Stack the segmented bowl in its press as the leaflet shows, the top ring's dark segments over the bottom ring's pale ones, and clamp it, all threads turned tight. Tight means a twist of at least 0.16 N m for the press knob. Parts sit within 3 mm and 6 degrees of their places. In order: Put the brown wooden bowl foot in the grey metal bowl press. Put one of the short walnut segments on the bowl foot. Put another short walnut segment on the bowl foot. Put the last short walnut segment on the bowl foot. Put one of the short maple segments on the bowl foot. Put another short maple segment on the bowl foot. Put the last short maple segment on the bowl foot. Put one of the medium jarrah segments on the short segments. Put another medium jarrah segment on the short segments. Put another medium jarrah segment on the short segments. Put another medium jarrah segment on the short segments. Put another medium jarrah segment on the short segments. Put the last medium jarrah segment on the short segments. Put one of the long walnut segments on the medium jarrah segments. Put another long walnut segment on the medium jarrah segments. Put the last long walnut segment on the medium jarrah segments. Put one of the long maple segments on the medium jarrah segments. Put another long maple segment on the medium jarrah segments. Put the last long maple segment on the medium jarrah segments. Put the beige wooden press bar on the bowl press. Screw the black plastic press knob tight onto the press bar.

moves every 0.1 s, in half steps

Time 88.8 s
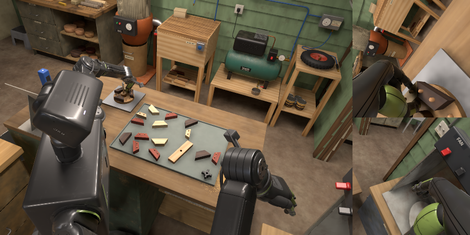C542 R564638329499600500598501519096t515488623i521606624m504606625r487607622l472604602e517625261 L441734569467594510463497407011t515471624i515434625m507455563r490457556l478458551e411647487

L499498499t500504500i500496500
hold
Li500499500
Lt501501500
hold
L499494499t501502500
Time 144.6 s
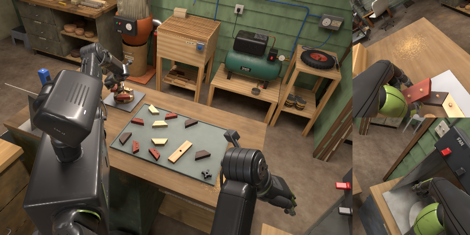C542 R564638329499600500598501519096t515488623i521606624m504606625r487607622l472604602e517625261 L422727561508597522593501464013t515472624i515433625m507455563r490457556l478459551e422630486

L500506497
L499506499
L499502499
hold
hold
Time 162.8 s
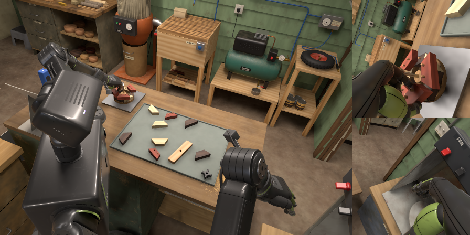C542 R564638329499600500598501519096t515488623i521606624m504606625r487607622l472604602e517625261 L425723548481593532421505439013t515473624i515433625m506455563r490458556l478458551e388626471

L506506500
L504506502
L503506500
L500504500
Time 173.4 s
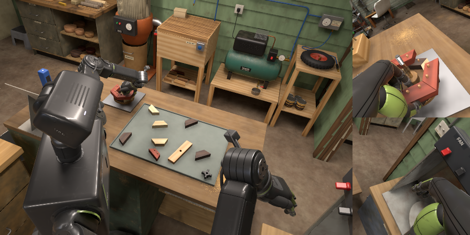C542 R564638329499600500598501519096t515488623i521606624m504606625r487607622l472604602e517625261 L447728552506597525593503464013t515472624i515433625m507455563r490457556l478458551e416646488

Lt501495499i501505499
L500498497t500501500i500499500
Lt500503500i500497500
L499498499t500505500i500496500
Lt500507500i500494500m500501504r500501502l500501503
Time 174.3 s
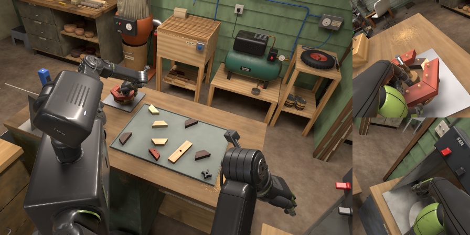C542 R564638329499600500598501519096t515488623i521606624m504606625r487607622l472604602e517625261 L447728552506597525593503464024t515481624i515426625m507457571r490459561l479461556e416646488

L500492497l500499503
L500478497r500500502l500500502
L500464497m500500501r500500502e487496498
L503446492504498499500r500499501e482490495
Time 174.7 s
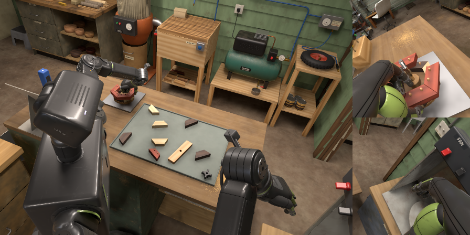C542 R564638329499600500598501519096t515488623i521606624m504606625r487607622l472604602e517625261 L448723552506597525593503464024t515481624i515426625m506456574r490461565l478461559e415645487

L512436483510492496500t500499500i500501500r500499501e480488494
L537446454522478488500t500495499i500505499m500500499r500499500
L565468420532464478500t500500501i500501500m500500501r500500501
L576488397528458474500t500501500m500500501
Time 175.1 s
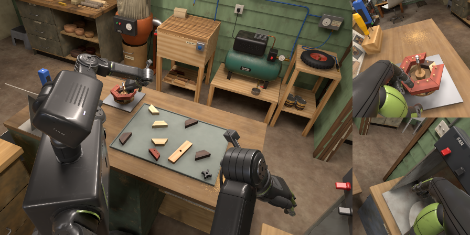C542 R564638329499600500598501519096t515488623i521606624m504606625r487607622l472604602e517625261 L457713541510590543598497483022t515479624i516428625m506457574r490460566l478461559e413644487

L578500388518458472500
L574508380508460473500
L568510380499464476500
L564510379491468479500
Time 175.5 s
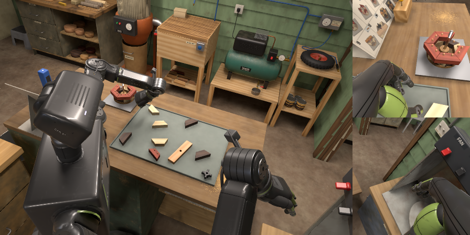C542 R564638329499600500598501519096t515488623i521606624m504606625r487607622l472604602e517625261 L474715516513585551597479511023t515480624i516427625m506457574r490460566l478461559e420650489

L560510377485472484500
L556512376481474488500
L552516371479476492500
L546518368477476497500e567532498
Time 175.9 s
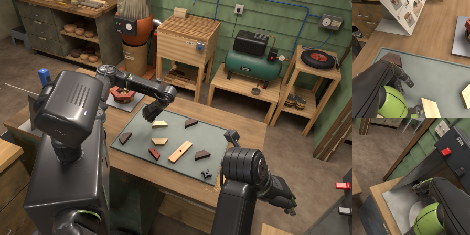C542 R564638329499600500598501519096t515488623i521606624m504606625r487607622l472604602e517625261 L485718489511590541591474532023t515480624i516427625m506457574r490460566l478461559e432657490

L539518370476476504500
L531520369476476509500
L523526371476476512500
L517528382478476515500e566534482
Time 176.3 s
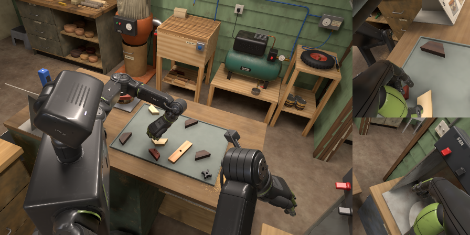C542 R564638329499600500598501519096t515488623i521606624m504606625r487607622l472604602e517625261 L491722465501596529586485548023t515480624i516427625m506457574r490460566l478461559e446665487

L510530400483478516500e557526482
L505532424487484515500
L500534450491490511500
L499524476
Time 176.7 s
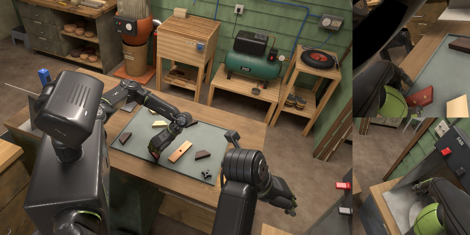C542 R564638329499600500598501519096t515488623i521606624m504606625r487607622l472604602e517625261 L492730448486597519580500560023t515480624i516427625m506457574r490460566l478461559e456671484

hold
hold
hold
L497516497
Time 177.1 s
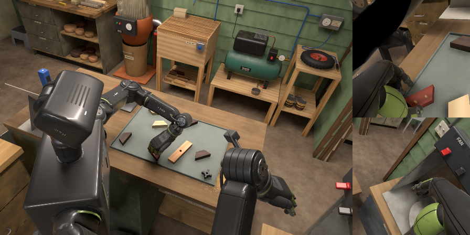C542 R564638329499600500598501519096t515488623i521606624m504606625r487607622l472604602e517625261 L492731447487597518580500560023t515480624i516427625m506457574r490460566l478461559e456672483

L497534497499500501500
L497538500
L499532501t500496500i499505500
L499520499
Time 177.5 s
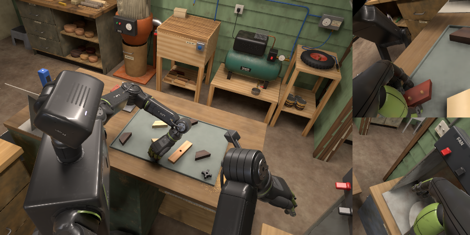C542 R564638329499600500598501519096t515488623i521606624m504606625r487607622l472604602e517625261 L492739447486597518580501560020t515478624i515429626m506457574r490460566l478461559e457675482

L499506499t500496501i500505500
Lt500497501i500506500
Lt500496500i500506500
Lt500497500i500501500
L500498500t500492498i501507498m500500499r500500499
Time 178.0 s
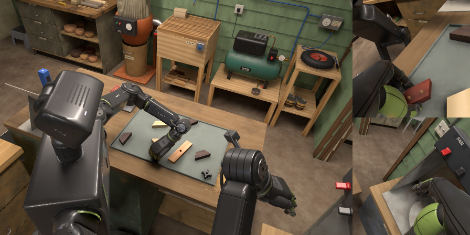C542 R564638329499600500598501519096t515488623i521606624m504606625r487607622l472604602e517625261 L492739447486597518580501560015t515476625i515433626m506457574r490460566l478461559e457675482

Lt501486496i502513496m500500497r500500497l501500498
L499494499t502482495i503518494
L499478499m500500497r500500497l501500497
L497458500t501482495i502518494m500500497r500500497
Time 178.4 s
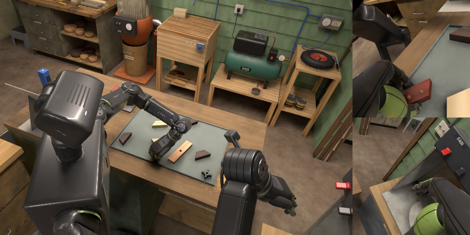C542 R564638329499600500598501519096t515488623i521606624m504606625r487607622l472604602e517625261 L492738447486597518580501560013t515474624i516435625m506457571r490460563l479461557e457674482

L490438507500504497500m500500497r500500497l501500498
L477426516500508497500i502517495m500500497r500500497l500500498
L452426543500520497500
L429436567500532497500t502482495m500500497r500499497l500500498
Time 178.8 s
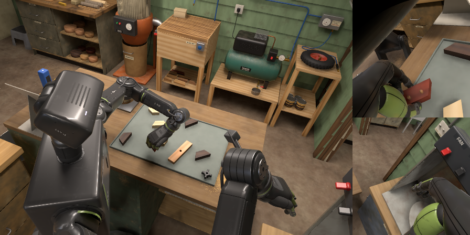C542 R564638329499600500598501519096t515488623i521606624m504606625r487607622l472604602e517625261 L487724452490598519585499553013t515474624i515434625m506456568r490460560l479461554e450667486

L414446584499540496500
L416456585499540496500m500500497l500499498
L436468569501532499500r499499498
L461480546500522500500
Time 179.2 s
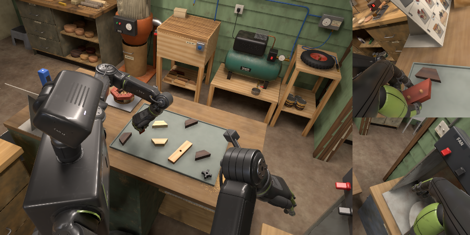C542 R564638329499600500598501519096t515488623i521606624m504606625r487607622l472604602e517625261 L472715468498598520595496530013t515474624i515434625m506456565r490459558l479460552e430655490

L474486533500516500500m500499499r500499499l500499499
L474488530500516500500
L471488530500516500500m500499499r500498499l500499499
L468484536500516500500
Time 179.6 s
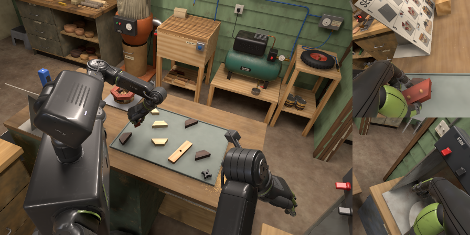C542 R564638329499600500598501519096t515488623i521606624m504606625r487607622l472604602e517625261 L465712477501598519599496516014t515474624i515434625m506455563r490458556l478459551e421650489

L452478562501528499500
L435472592501544499500
L428470610500552500500e411420461
L432472614500554500500e425410453
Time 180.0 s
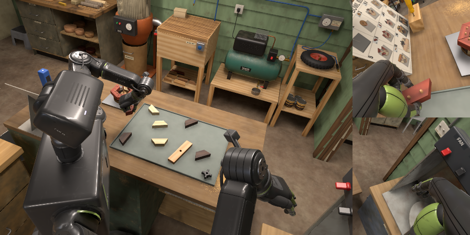C542 R564638329499600500598501519096t515488623i521606624m504606625r487607622l472604602e517625261 L453707495507598517599495487014t515474624i515434625m506455563r490457556l478459551e404638483

L440472620501558501500e436418450
L446472623503560503500
L453476625504562502500
L457478629506564500500
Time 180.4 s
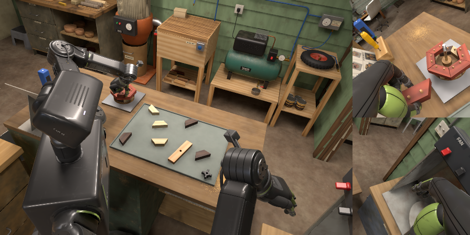C542 R564638329499600500598501519096t515488623i521606624m504606625r487607622l472604602e517625261 L442702521512598513584496446014t515474624i515434625m506455563r490457556l478459551e393624473

L462482632506564500500e474492478
L467486631506564500500e482512492
L472490631506564497500
L478496628506560497500
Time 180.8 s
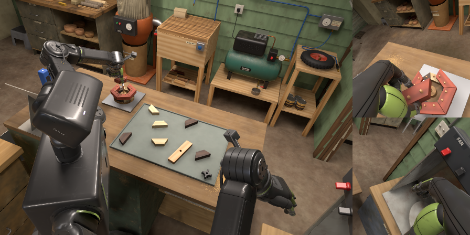C542 R564638329499600500598501519096t515488623i521606624m504606625r487607622l472604602e517625261 L435700550518598508550498413014t515474624i515434625m506455563r490457556l478459551e389625471

L481506614506554497500
L485520594504544496500
L489530579504536496500
L496556548506522497500
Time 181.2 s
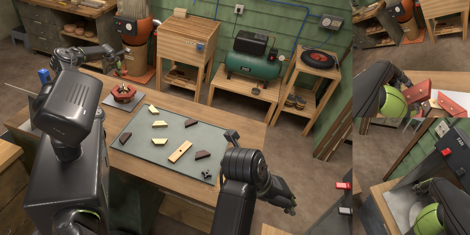C542 R564638329499600500598501519096t515488623i521606624m504606625r487607622l472604602e517625261 L431704571521598502517498401014t515474624i515434625m506455563r490457556l478459551e394636478

L500578517
L503576500
L501558499
L500530497
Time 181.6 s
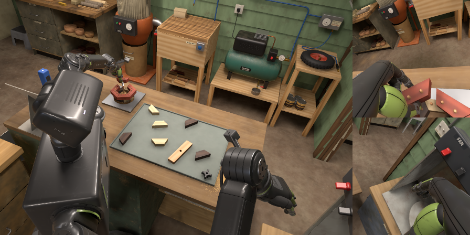C542 R564638329499600500598501519096t515488623i521606624m504606625r487607622l472604602e517625261 L431720574522598503514500401014t515474624i515434625m506455563r490457556l478459551e399642482

hold
hold
hold
L500500497
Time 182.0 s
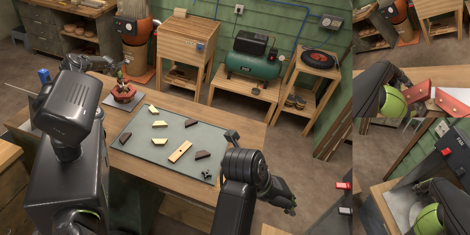C542 R564638329499600500598501519096t515488623i521606624m504606625r487607622l472604602e517625261 L431721574522598503514500401014t515474624i515434625m506455563r490457556l478459551e400642482

L502504496500498500500
L500508494501498499500
L502508493
L502508493501498499500
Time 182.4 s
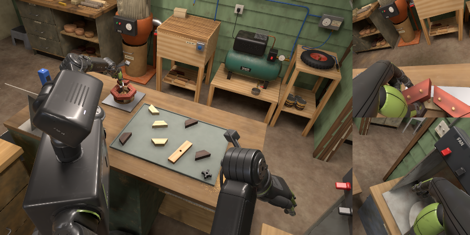C542 R564638329499600500598501519096t515488623i521606624m504606625r487607622l472604602e517625261 L431723573523597504515501401014t515474624i515434625m506455563r490457556l478459551e400642482

L502508493
L500506492
L500504492
L500504492
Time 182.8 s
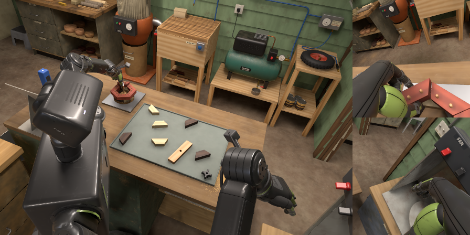C542 R564638329499600500598501519096t515488623i521606624m504606625r487607622l472604602e517625261 L432725572523597504515501401014t515474624i515434625m506455563r490457556l478459551e401642482

L499504493
L500504494
L500502497
L500502497
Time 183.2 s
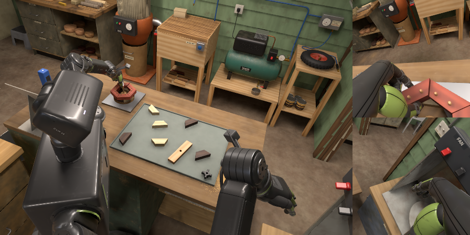C542 R564638329499600500598501519096t515488623i521606624m504606625r487607622l472604602e517625261 L432727571523597504515501401014t515474624i515434625m506455563r490457556l478459551e401642482

L497502497
L497504497
L500506497
L500506497
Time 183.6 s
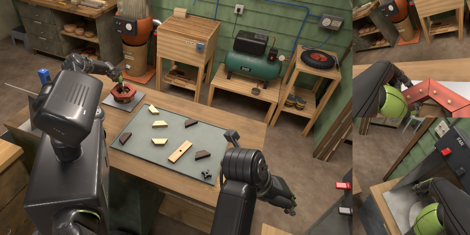C542 R564638329499600500598501519096t515488623i521606624m504606625r487607622l472604602e517625261 L432729571523597504515501401014t515474624i515434625m506455563r490457556l478459551e402643483

hold
hold
L499500499
hold
Lt501486497i503515496
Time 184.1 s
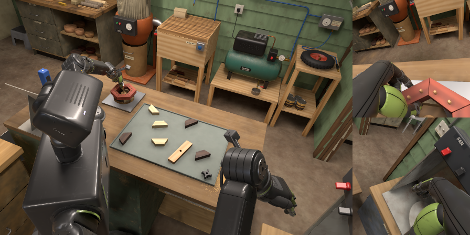C542 R564638329499600500598501519096t515488623i521606624m504606625r487607622l472604602e517625261 L432729571523597504515501401014t515474624i515434625m506455563r490457556l478459551e402643483

Lt500495499i501506499
Lt500501500i500499500
Lt500502500i499497500
hold
Lt500501500
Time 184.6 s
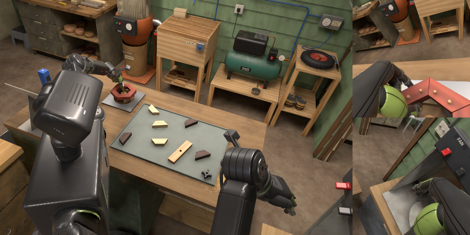C542 R564638330499600500598501519096t515488623i521606624m504606625r487607622l472604602e517625261 L432729572523597504515501401018t515476624i515431626m506455563r490457556l478459551e402643483

Lt500504500i500496500m500500501
Lt500506500i500494500m500501505r500501502l500501501
L499496496t500504500m500502507r500502506l501502505
Lt500501500m500501507r500502504l500501504
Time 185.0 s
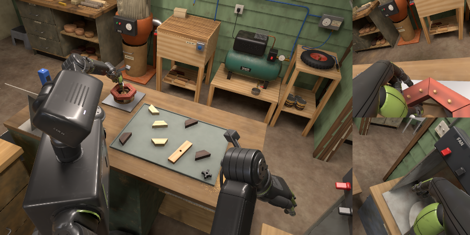C542 R564638329499600500598501519096t515488623i521606624m504606625r487607622l472604602e517625261 L432729571523597504515501401025t515481624i515426626m506457569r490459560l478460554e402643483

Lm500500506r500501506l501501506
L500494497r500501505
L500492497l501501504
L500478497m500500501r500500502l500500502
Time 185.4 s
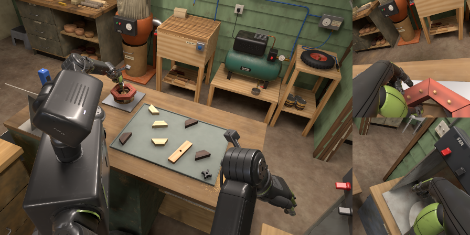C542 R564638329499600500598501519096t515488623i521606624m504606625r487607622l472604602e517625261 L432728571523597504515501401024t515481624i515425626m506457573r490460565l479461559e402643483

L497462497
L497444497
L502428496t500502500i500499500
L504408493
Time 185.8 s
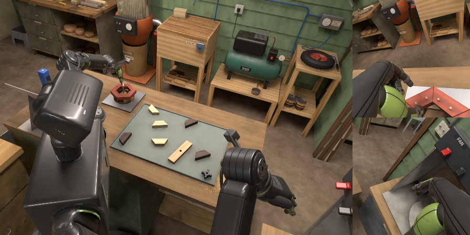C542 R564638329499600500598501519096t515488623i521606624m504606625r487607622l472604602e517625261 L432715571523597504516501401026t515481624i515425626m506457574r490460566l479461560e398638480

L513400488500498500500
L549424467500494500500
L589460446501490499500e509464495
L612488432501488499500e518484505
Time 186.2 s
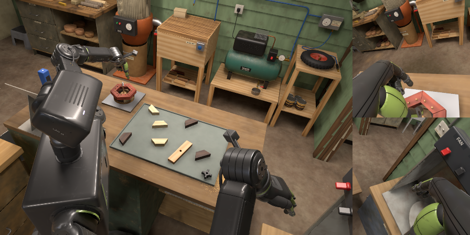C542 R564638329499600500598501519096t515488623i521606624m504606625r487607622l472604602e517625261 L445702563522597507521502402027t515482624i515424626m506457574r490460566l479461560e396629477

L614500431500488500500e528500515
L614508431500488500500e535516522
L612510432500488500500e540534528
L611514431500488500500
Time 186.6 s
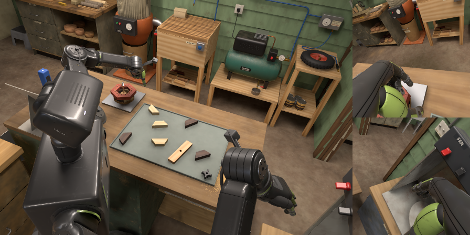C542 R564638329499600500598501519096t515488623i521606624m504606625r487607622l472604602e517625261 L470704549521597509530503405027t515482624i515424626m506457574r490460566l479461560e403632481

L608514431503488500500
L607518432501488501500
L607520432500488500500
L608524431500488500500
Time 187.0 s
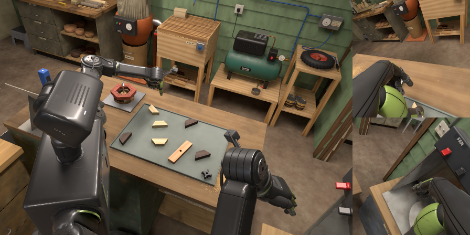C542 R564638329499600500598501519096t515488623i521606624m504606625r487607622l472604602e517625261 L491708537520597512538504407027t515482624i515424626m506457574r490460566l479461560e417646488

L608526431501488501500
L605530431501488501500
L604532432500488500500
L601536432501488499500
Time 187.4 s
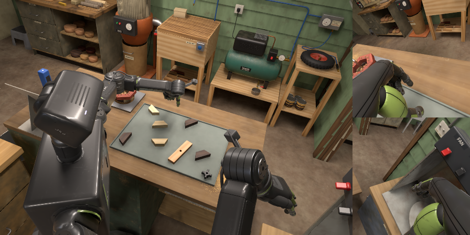C542 R564638329499600500598501519096t515488623i521606624m504606625r487607622l472604602e517625261 L514714522518597514546504411027t515482624i515424626m506457574r490460566l479461560e440665488

L597542433501490501500e614552466
L584546443501492501500e600528466
L568546455501492499500e583512468
L542546469501494499500e559508475
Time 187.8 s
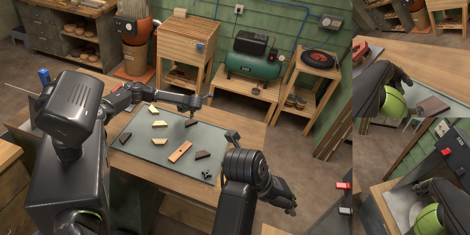C542 R564638329499600500598501519096t515488623i521606624m504606625r487607622l472604602e517625261 L535726510516597516553505415027t515482624i515424626m506457574r490460566l479461560e462672481

L522540482e534514481
L509526492
hold
hold
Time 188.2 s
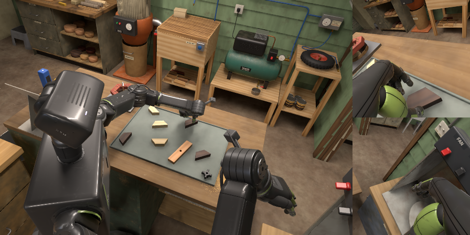C542 R564638329499600500598501519096t515488623i521606624m504606625r487607622l472604602e517625261 L537731508516597517553505415027t515482624i515424626m506457574r490460566l479461560e466674479

hold
L494514497
L492532497500502500500
L494538497
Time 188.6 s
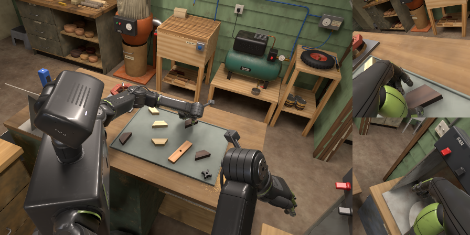C542 R564638329499600500598501519096t515488623i521606624m504606625r487607622l472604602e517625261 L536736508516597516552505415027t515482624i515424626m506457574r490460566l479461560e466675479

L496532498t500494500i500506500
L499520499t500495499i501505499
Lt500496500i500504500
Lt500495499i500506499l500500499
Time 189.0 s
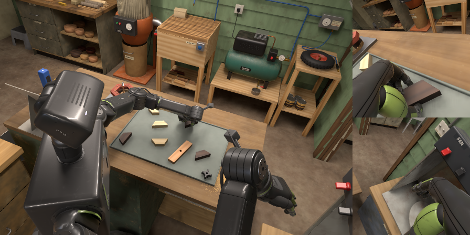C542 R564638329499600500598501519096t515488623i521606624m504606625r487607622l472604602e517625261 L536740508516597516552505415020t515478624i515428625m506457574r490460566l479461560e466677478

L497496497t501489498i501512498m500500497r500500497l501500497
Lt501484496i502517495
Li502516496m500500497r500500497l501499497
Lt501483496i502516496m500500497r500500497l501500497
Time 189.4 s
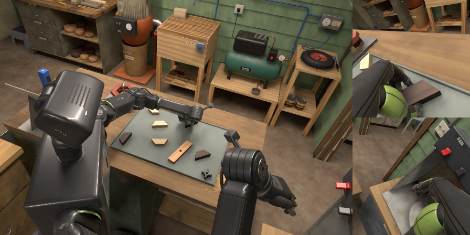C542 R564638329499600500598501519096t515488623i521606624m504606625r487607622l472604602e517625261 L536739508517597516552505415017t515477624i515431625m506457570r490460562l479460556e466677478

L499494499m500500497l500500498
L499478499m500500497r500500497l500500498
L496458498
L489438503m500500497r500499497l500499498
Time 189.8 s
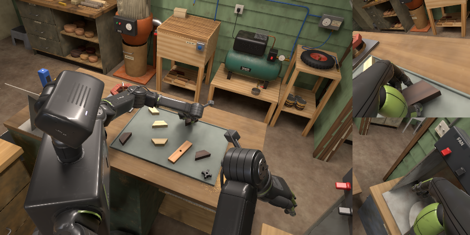C542 R564638329499600500598501519096t515488623i521606624m504606625r487607622l472604602e517625261 L536735508517597516552505415017t515476624i515431625m507457567r490460559l479460554e465676479

L473426509
L439428522500498500500
L404442535500496500500m500499498r499499498l500499499
L384452543500496500500
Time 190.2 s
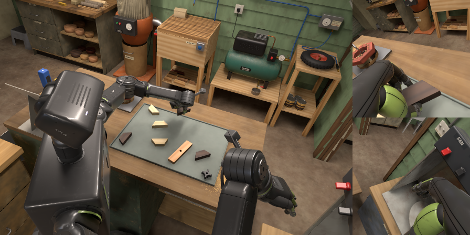C542 R564638329499600500598501519096t515488623i521606624m504606625r487607622l472604602e517625261 L520720514516597517554506416018t515476624i515431625m507456564r490458557l478459552e452668486

L378460546499496501500
L377464547499494501500
L378468546
L376470546500496500500
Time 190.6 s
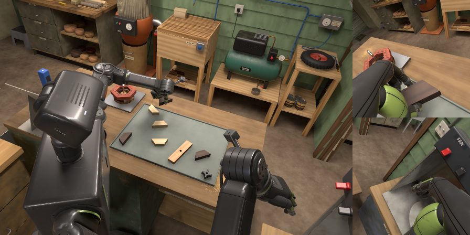C542 R564638329499600500598501519096t515488623i521606624m504606625r487607622l472604602e517625261 L497714523516597517556505417018t515476624i515431625m507456563r490458556l478459552e428655490

L373474546500494500500
L376478546
L374482547500496500500
L376488546499496501500
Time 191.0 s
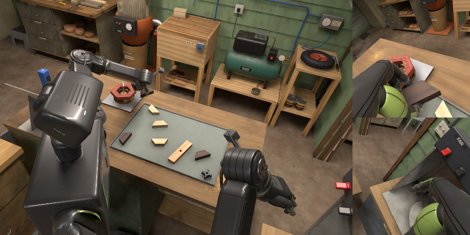C542 R564638329499600500598501519096t515488623i521606624m504606625r487607622l472604602e517625261 L466710535515597517559505420018t515476624i515431625m507456563r490458556l478459552e408639485

L378494546500494500500e436450464
L393506541e454468472
L411518531501496501500e471480481
L447532517
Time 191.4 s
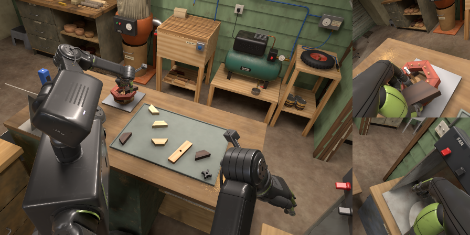C542 R564638329499600500598501519096t515488623i521606624m504606625r487607622l472604602e517625261 L445713543514597518562505422018t515476624i515431625m507456563r490458556l478459552e397631478

L479540506
L496528498
hold
hold
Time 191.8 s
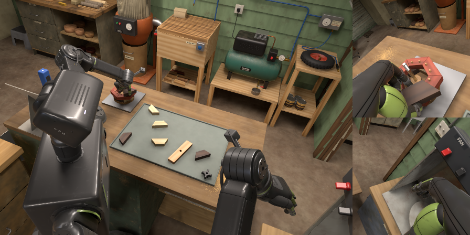C542 R564638330499600500598501519096t515488623i521606624m504606625r487607622l472604602e517625261 L444718544514597518562506421018t515476624i515431625m507456563r490458556l478459552e399631479

hold
hold
hold
L500500500
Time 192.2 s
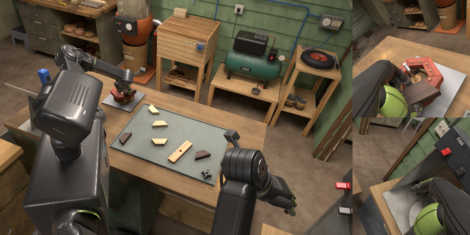C542 R564638329499600500598501519096t515488623i521606624m504606625r487607622l472604602e517625261 L444718544514597518562506422018t515476624i515431625m507456563r490458556l478459552e399631479

L497502503499498499500
L496504504497498500500
L496506504
L496506504499498501500
